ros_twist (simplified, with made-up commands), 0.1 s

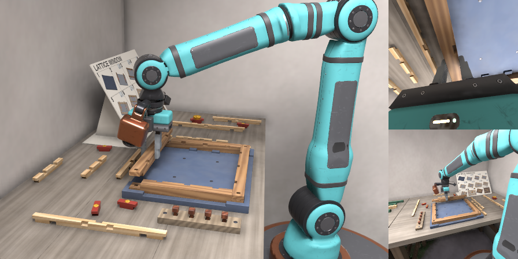R 570 131 862, 0 0 -100, -99 11 0, 28. Camera 398 1089 1264, 5 -95 -32, -100 -7 4

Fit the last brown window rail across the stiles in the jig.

twist: {linear: {x: 0.000, y: 0.002, z: -0.016}, angular: {x: 0.00, y: 0.00, z: 0.00}}
gripper: {position: 0.018}
